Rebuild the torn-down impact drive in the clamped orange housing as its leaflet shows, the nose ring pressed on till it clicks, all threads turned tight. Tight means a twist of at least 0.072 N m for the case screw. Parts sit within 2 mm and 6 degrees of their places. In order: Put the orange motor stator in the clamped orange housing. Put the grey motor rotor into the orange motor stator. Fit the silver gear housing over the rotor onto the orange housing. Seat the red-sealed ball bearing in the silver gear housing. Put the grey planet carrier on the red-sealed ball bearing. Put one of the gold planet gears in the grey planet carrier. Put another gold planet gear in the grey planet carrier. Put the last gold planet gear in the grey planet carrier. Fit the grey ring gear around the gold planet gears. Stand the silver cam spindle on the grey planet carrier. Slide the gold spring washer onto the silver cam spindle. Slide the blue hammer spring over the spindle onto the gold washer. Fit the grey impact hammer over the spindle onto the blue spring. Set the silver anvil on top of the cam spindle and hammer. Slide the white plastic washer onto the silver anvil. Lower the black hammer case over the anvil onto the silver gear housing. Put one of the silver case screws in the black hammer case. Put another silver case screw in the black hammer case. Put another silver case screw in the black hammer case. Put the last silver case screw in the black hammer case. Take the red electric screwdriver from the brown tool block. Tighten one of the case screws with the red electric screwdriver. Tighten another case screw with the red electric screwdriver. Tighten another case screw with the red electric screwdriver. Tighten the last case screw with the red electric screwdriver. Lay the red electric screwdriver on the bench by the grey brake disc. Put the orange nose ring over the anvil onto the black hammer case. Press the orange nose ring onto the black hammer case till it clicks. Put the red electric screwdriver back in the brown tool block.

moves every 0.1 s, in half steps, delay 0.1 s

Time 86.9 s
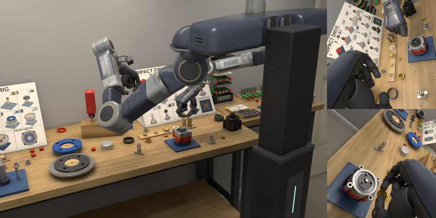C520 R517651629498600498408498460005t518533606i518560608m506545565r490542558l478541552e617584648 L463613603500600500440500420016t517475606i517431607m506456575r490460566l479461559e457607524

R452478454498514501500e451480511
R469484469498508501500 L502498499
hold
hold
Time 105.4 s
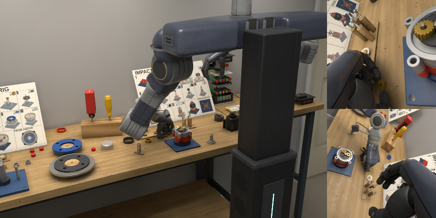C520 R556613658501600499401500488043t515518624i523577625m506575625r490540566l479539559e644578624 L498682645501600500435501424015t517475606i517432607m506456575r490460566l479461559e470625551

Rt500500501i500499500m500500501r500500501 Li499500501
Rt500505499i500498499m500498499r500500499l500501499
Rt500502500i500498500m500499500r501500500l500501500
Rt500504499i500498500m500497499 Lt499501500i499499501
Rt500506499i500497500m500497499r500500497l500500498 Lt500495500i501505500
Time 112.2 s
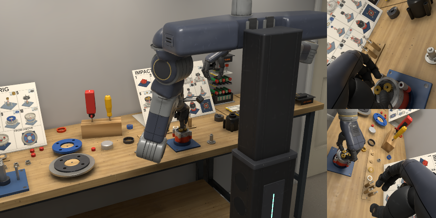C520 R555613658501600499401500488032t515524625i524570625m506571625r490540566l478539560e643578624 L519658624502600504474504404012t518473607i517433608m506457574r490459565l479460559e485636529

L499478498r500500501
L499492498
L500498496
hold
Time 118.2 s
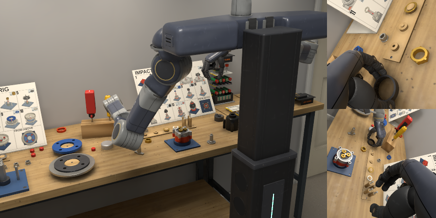C520 R555613658501600499401501488032t515524625i524570625m506571625r490540566l478539560e644578624 L455677633500600500474500403047t515486625i524424626m506423626r490460566l479461559e465627534

Lt500491499i500502499m500503499r500500498l500500498
Lt501486498i499503499m500506499r500500497
L499488498t501488498i499505499r500500497l501500497
L499470498t501488498i499507499m500507498r500500497
L499446498r500500497l501499498
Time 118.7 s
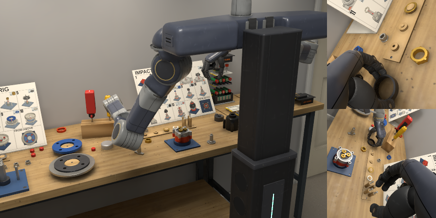C520 R555613658501600499401501488032t515524625i524570625m506571625r490540566l478539560e644578624 L455676633500600500474500403045t516484624i524424625m506423625r490460563l479461557e465627534

L501426497r500500497l500500498e477484504
L510416497t500488499m500507499r500500497l500500498
L525414495500502500500
L550430491r500499497l500499498
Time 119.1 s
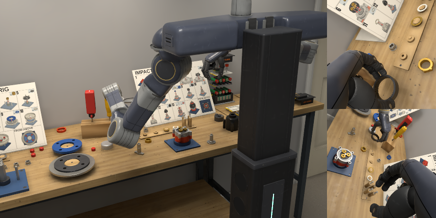C520 R555613658501600499401501488032t515524625i524570625m506571625r490540566l478539560e644578624 L455661633500600500474500403045t516485624i524425625m506424625r490460560l479461554e462625534

L575458486500504500500
L592482484
L598494483499504498500i500505499r499499499l500499499
L598498483499504498500e525516495
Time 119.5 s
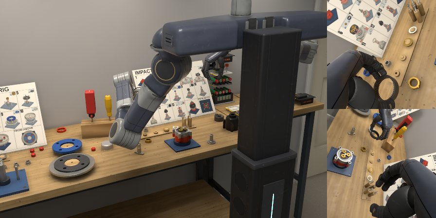C520 R555613658501600499401501488032t515524625i524570625m506571625r490540566l478539560e644578624 L470651631500600500472500404045t515485625i523425625m506424625r490459557l479460552e464627534

L596500484500504500500
L596500484500504500500r500498499l500499499
L596500484499504498500
L593498483499504498500
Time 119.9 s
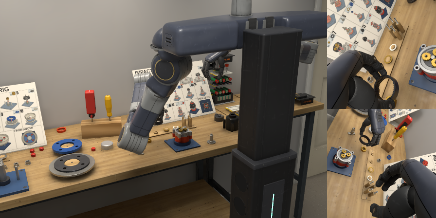C520 R555613658501600499401501488032t515524625i524570625m506571625r490540566l478539560e643578624 L492651627500600500469500405045t515485625i524425625m506424625r490458556l478458551e471631533

L592498484500504500500
L581498485500504500500
L564498488
L539498492502502499500
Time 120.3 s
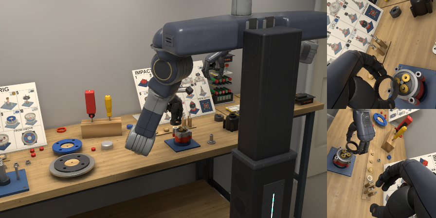C520 R555613658501600499401500488032t515524625i524570625m506571625r490540566l478539560e643578624 L511651624500600499466499406045t515485625i524425625m506424625r490457556l478458551e476633535

L515500494
hold
hold
hold
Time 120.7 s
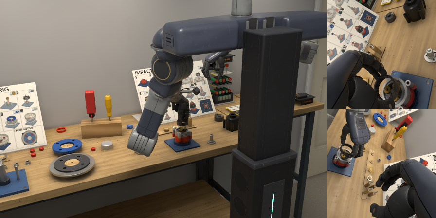C520 R555613658501600499401500488032t515524625i524570625m506571625r490540566l478539560e643578624 L517651623501600500465500406045t515485625i524425625m506424625r490457556l478458551e478633535

hold
hold
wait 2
L497512499501500502500
L498524501500500504500e500500496
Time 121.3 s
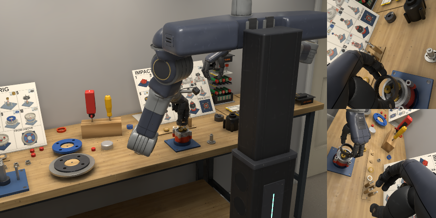C520 R555613658501600499401500488032t515524625i524570625m506571625r490540566l478539560e643578624 L516652623500600500465500406045t515485625i524425625m506424625r490457556l478458551e478633534

L500526500e501502493
L499524498e506504490
L499524498t501487498i499505500e508506489
L499520498e507504492
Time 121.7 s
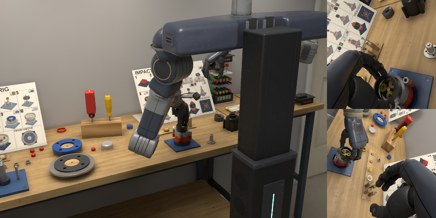C520 R555613658501600499401500488032t515524625i524570625m506571625r490540566l478539560e643578624 L516658624499600500466499406045t515485625i524425625m506424625r490457556l478458551e479634533

L499512498e503502496
hold
hold
hold
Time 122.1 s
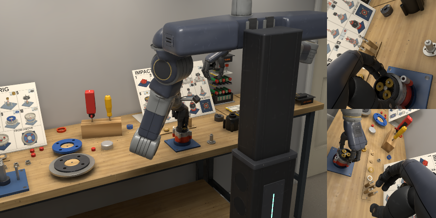C520 R555613658501600499401500488032t515524625i524570625m506571625r490540566l478539560e643578624 L516660624499600500465499406045t516484624i524425626m506424625r490457556l478458551e480634532

R497522481500502500500 Lt500494499i500503499m500504499
R494550464500504500500 Lt500499500i500500501m500501500
R491570450500506500500 Lt500501500i500498500m500498500
R491580443500506500500 Lt500502500i500497500m500497500
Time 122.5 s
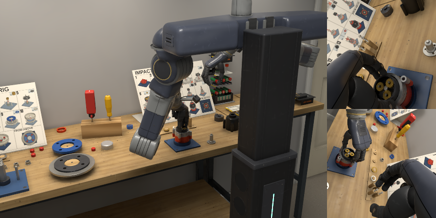C520 R555620653501600499400500491032t515524625i524570625m506571625r490540566l478539560e645581622 L516660624499600500465499406047t516486624i524424626m507423626r490457556l478458551e480634532

R490584441502506499500e515544469 L499498498t500503500i500496500m500496500
R490586441502506499500e513538470 L499496498t500507500i500492500m500493500r500501502l500501501
R490586440500506500500 L501492497t499505500r500504504l501503503
R491586439500506500500 L498486496r500501505l500501504
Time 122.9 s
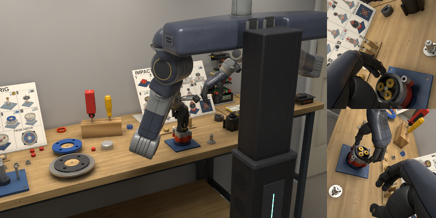C520 R552640641501600500400501495032t515524625i524570625m506571625r490540566l478539560e648591615 L516659624499600500466499406058t516491624i524417626m507417626r490458557l478459551e480634532

R490584441500506500500 L491468496500502500500t499500500r500501503l501502504
R492578445500506500500 L481448494500506500500r500500502l501501505
R493564454e501530472 L456438490500512500500r500500502
R495548466500502500500e499520482 L431436486500518500500r500500502
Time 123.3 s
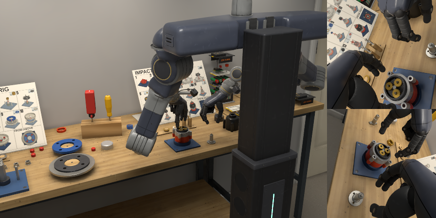C520 R551658629501600499400501500032t515524625i524570625m506571625r490540566l478539560e649602606 L513651623499600500462499407062t515492624i524415626m507415626r490460561l479461557e477633534

R497526481500502500500e499512489 L419436485500520500500r500500502l500500502
R498508492e501504497 L416434485499522498500r500500502
L416434485499522498500r500500502
L418436484499522498500r500500502
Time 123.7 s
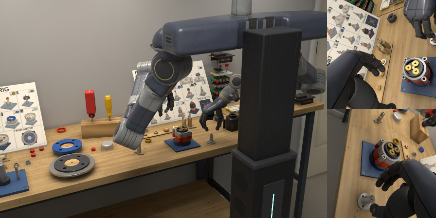C520 R550663625501600499400501501032t515524625i524570625m506571625r490540566l478539560e649605604 L495637621499600500448500414062t515492624i524415626m507415626r490459564l479461559e466627536

L419436485499522498500
L419436485500520500500
L421436484500520500500
L425440484499520498500e450446509
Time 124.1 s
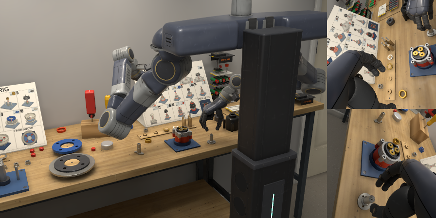C520 R550663625501600499400501501032t515524625i524570625m506571625r490540566l478539560e649605604 L477623618500600501435500424062t515492624i524415626m507415626r490459566l479461560e455618538

L437450489499516498500
L454462491500512500500
L477480495
L494494497
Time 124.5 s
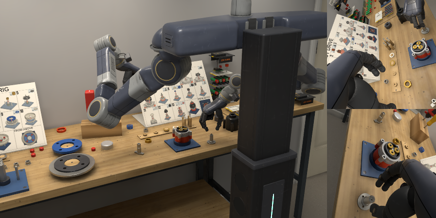C520 R550663625501600499400501501032t515524625i524570625m506571625r490540566l478539560e649605604 L465613616500600500427501432062t515492624i524415626m507415626r490459566l479461560e446609540

hold
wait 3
L504500498
hold
L502500499500502500500
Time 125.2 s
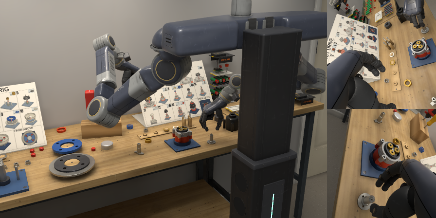C520 R550663625501600499400501501032t515524625i524570625m506571625r490540566l478539560e649605604 L465613616500600500427500432062t515492624i524415626m507415626r490459566l479461560e446608540

L501500497
L501500497500500500500
hold
Lt500502500i499497500m499505498
Lt500508501i496490501m498519489
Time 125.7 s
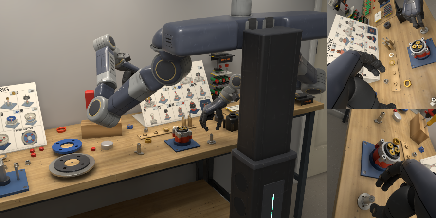C520 R550663625501600499400501501032t515524625i524570625m506571625r490540566l478539560e649605604 L465613616500600500427500432062t515492624i524415626m507415626r490459566l479461560e446608540

Lt500515500i494484499m499537470
Lt500517498i493485497m501533456
Lm502518464
hold
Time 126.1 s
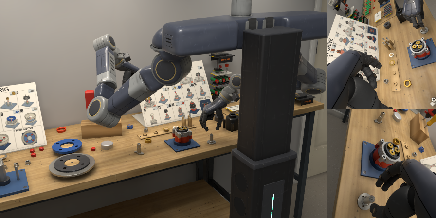C520 R550663625501600499400501501032t515524625i524570625m506571625r490540566l478539560e649605604 L465613616500600500427500432065t515506624i518399625m505452594r490459566l479461560e446608540

Lm500501494
hold
hold
R502522499 Lt500496501i499503501
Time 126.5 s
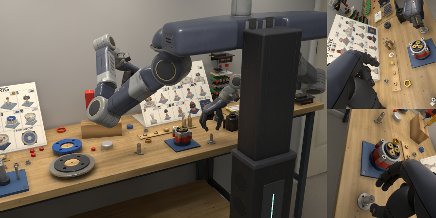C520 R550663625501600499400501501032t515524625i524570625m506571625r490540566l478539560e649605604 L465613616500600500427500432071t515512623i516395623m506457575r490459566l479461560e446608540

R500544500 Lt500485501i499516500
R500546500 Lt501484499i500518496
R502536499 Lt500487495i500515491
R502520499 Lt500489488i501513484
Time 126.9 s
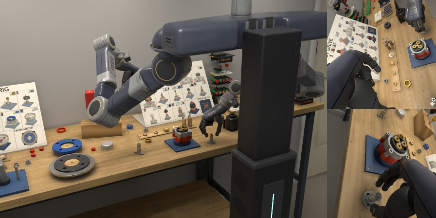C520 R550671626501600499400501501032t515524625i524570625m506571625r490540566l478539560e647608602 L465613616500600500427500432046t515496623i515413621m506457575r490459566l479461560e446608540

R502506499 Lt500489485i501510488
Li501503493
Lt500495494i500501499
Rt500505500i500497500m500496500 Lt500500501i501503499m500500499
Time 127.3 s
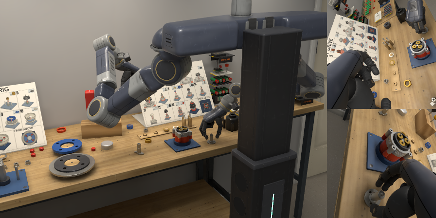C520 R550673626501600499400501501032t515524625i524570625m506571625r490540566l478539560e647609602 L465613616500600500427500432029t516484608i516423608m506457575r490459566l479461560e446608540

Rt500506500i500496500m500495500 Lt501499499i500501500
Rt500506500i500496500m500495500 Lt501498499
Rt500505500i500496500m500495500
Rt500505500i500496500m500495500
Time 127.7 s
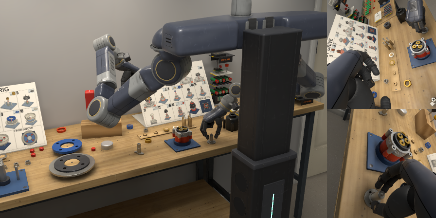C520 R550673626501600499400501501021t515530625i524566625m506565625r490540566l478539560e647609602 L465613616500600500427500432026t516482607i516425608m506457574r490459566l479461560e446608540

Rt500505500i500496500m500495500
Rt500505500i500496500m500495500
Rt500505500i500496500m500495500
Rt500500499i500496500m500499499
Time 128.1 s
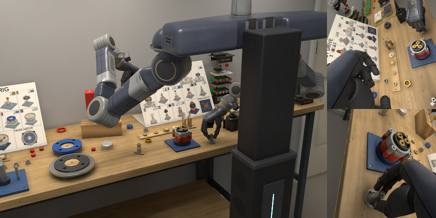C520 R550673626501600499400501501011t515534625i524561625m506560626r490540566l478539560e647609602 L465613616500600500427500432026t516482607i516424608m506457574r490459566l479461560e446608540

Ri500495500m500500499
Ri500495500
Rt500505499i500500499m500497499
Rt501511498i499499499m500495499r500500498l501500498
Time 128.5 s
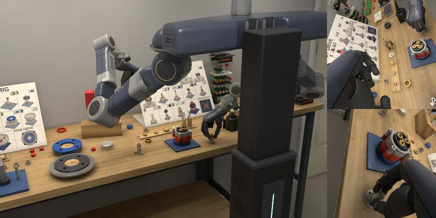C520 R550673626501600499400501501011t515533624i524557626m506560625r490540566l478539560e647609602 L465613616500600500427500432026t516482607i516424608m506457574r490459566l479461560e446608540

Rt501510498i499500499m500496499r500500497
R499496498i499497499m500496498r500500497l501500497
R499478498m500495498r500500497
R501456497r500500497l500500498
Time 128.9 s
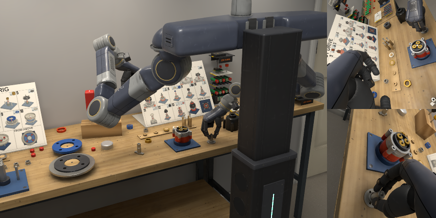C520 R550672626501600499400501501009t516535625i523558625m506560626r490540563l479539557e647609602 L465613616500600500427500432026t516482607i516424608m506457574r490459566l479461560e446608540

R501432497r500500497l500500498
R497414499t500509497r500500497l500500498
R477410496t500510497i499495499m499494498r500500497l501501498
R454422496500502500500t500511496i499495498m499493497l501501498e468476554
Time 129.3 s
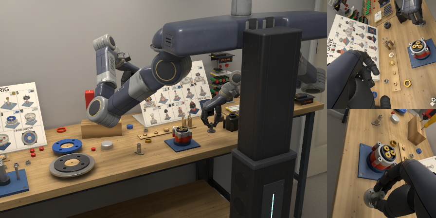C520 R549656626501600499400501501008t516536624i523558625m507560626r490540560l479540554e649604604 L465613616500600500427500432026t516482607i516424608m506457574r490459566l479461560e446608540

R427450492r500501498l500501498e440488565
R408476491500502500500e417504564
R400492489500504500500l500501498e407510556
R405498489500504500500t500511497r499501499e409506546
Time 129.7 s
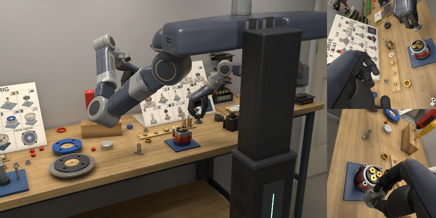C520 R532647625502600499400502502008t516536624i523558625m506559626r490541557l479541552e637602617 L465613616500600500427500432026t516482607i516424608m506457574r490459566l479461560e446608540

R422500491e423504534
R444500494501502502500e443502520
R473498497r500502499
R494498497
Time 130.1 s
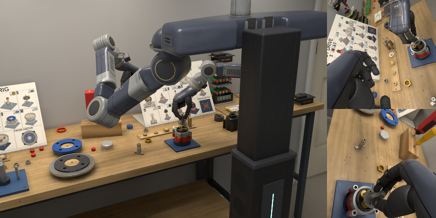C520 R516647623502600499400502504008t516536624i523558625m506559626r490541557l479542551e620603625 L464613616500600500427500432026t516482607i516424608m506457574r490459566l479461560e446608540

hold
hold
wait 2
R502500499
R504500500
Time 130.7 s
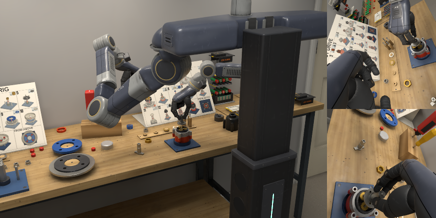C520 R516647623501600499400501504008t516536624i523558625m506559626r490543556l479542551e619603626 L465613616500600500427500432026t516482607i516424608m506457574r490459566l479461560e446608540

hold
hold
hold
R501504497501488502500t499510497
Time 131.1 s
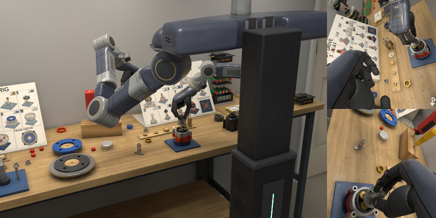C520 R516647623501600499400501504008t516536624i523558625m506559626r490543556l479542551e619603625 L465613616500600500427500432026t516482607i516424608m506457574r490459566l479461560e446608540

R503510496504476503500
R504512495505472502500
R504512495504474503500
R503516496503484501500m500492496
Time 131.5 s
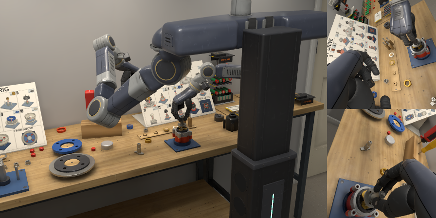C520 R517650623500600501401500490008t515536624i523558625m506559626r490543556l479542551e620602626 L465613616500600500427500432026t516482607i516424608m506457574r490459566l479461560e446608540

R501518497
R501510497
hold
hold
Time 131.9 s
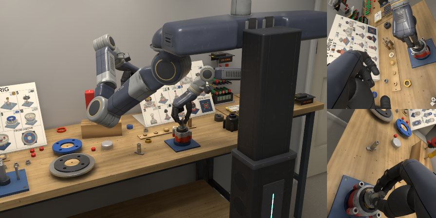C520 R517653623500600502401500483008t515535625i523557625m506559625r490543556l479542551e619603625 L465613616500600500427500432026t516482607i516424608m506457574r490459566l479461560e446608540

hold
R502500499500506500500
R502500499500514500500
R502498499501516502500
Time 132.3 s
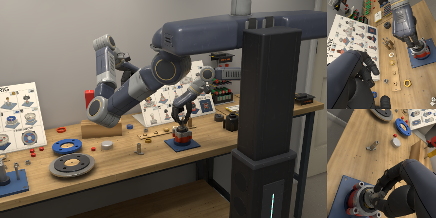C520 R517653623500600502401500485008t515535625i523557625m506559625r490543556l479542551e620603625 L465613616500600500427500432026t516482607i516424608m506457574r490459566l479461560e446608540

R501498497501516502500e504502498
hold
hold
hold
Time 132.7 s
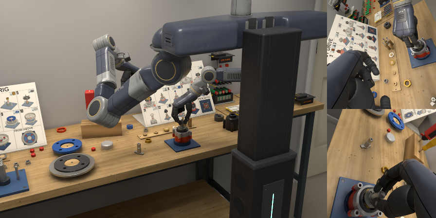C520 R517653623499600503400499495008t515535625i523557625m506559625r490543556l479542551e620604624 L465613616500600500427500432026t516482607i516424608m506457574r490459566l479461560e446608540

Rt499506498i500498499m500496498 L515518515500496500500
Rt499500500i500500501m500499500 L528540530500494500500
Rt500499500i500502500m500501500 L538558543500492500500
Rt500498500i500503500m500503500 L542568552500490500500
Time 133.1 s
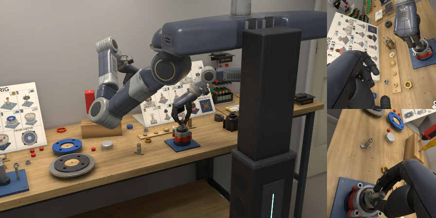C520 R516653623499600503400500495009t515534625i524558625m506559625r490543556l479542551e620604624 L467617619501600500428500430026t516482607i516424608m506457574r490459566l479461560e448610541

R502498499t500497500i500504500m500504500 L548572554501488502500
R502496499t500492500i500508500m500507500r500499502l500499501 L548572554501488502500
R501492497t500493500i500506500r500497503l501497503 L546572555502488499500
R501486497t500496499r500499505l500498505 L546572555502488499500e526514522
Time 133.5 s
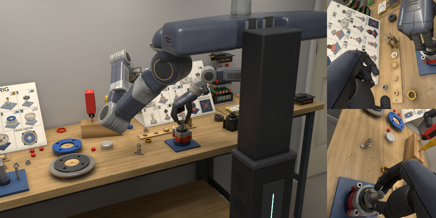C520 R517653623499600503400500495019t515530625i524563625m506564625r490543556l478541551e620604624 L477633631500600499434500425026t516482607i516424608m506457574r490459566l479461560e455616545

R502466499r500499503 L546572555501488502500
R507446505r500500502l500500502 L546572555501488502500
R529440523499500498500i500501500r500500502l501500502 L547572556503488501500
R547440540497498499500r500500502 L546572555502488499500
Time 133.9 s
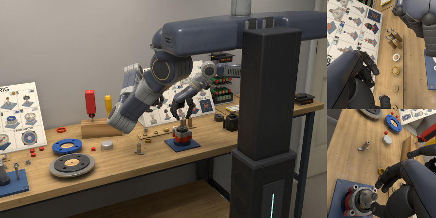C520 R517646623499600503400500495026t515526624i524567625m506567625r490541561l478539556e621601626 L487649644500600499441499419026t516482607i516424608m506457574r490459566l479461560e461618551

R560444551r500500502 L545570553502490499500
R565448556500496500500r500500502l500500502e547468495 L540568549503490501500
R566448557499496498500r500500502e543466495 L528556535503492501500
R564448558r500500502l500500502e536470494 L515542519
